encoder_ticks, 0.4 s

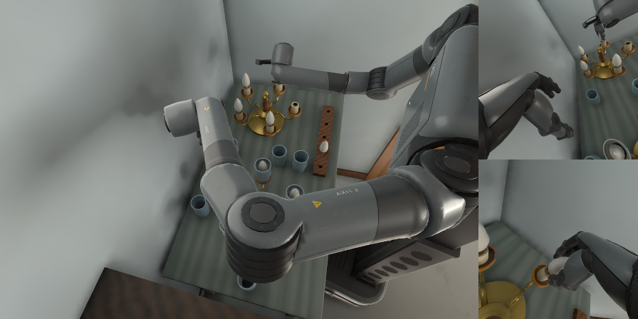R joints 18 17 -13 81 -17 -93 86, 581 -364 179, 0 -1 -100, 28 -96 1, 33, tips 17 22 124, 26 72 125, 6 70 125, -13 42 57. L joints 88 68 -94 102 102 -35 -4, 631 137 363, 0 -1 -100, -62 78 0, 76, tips 16 0 124, 28 -93 125, 6 -93 125, -13 -40 67. Torso joints 849. Base. Camera 252 499 1018, 30 -42 -86, -89 -46 -8
2251,2242,1905,2970,1857,993,3024,33,17,22,124,26,72,125,6,70,125,-13,42,57,3052,2818,978,3204,3209,1654,1997,76,16,0,124,28,-93,125,6,-93,125,-13,-40,67,849,0,0,2048

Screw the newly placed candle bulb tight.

2136,2385,1882,3125,2062,1245,2656,43,17,18,124,27,76,125,6,76,125,-13,41,65,3051,2816,978,3202,3210,1655,1996,76,16,0,124,28,-92,125,6,-93,125,-13,-40,66,850,0,0,2048
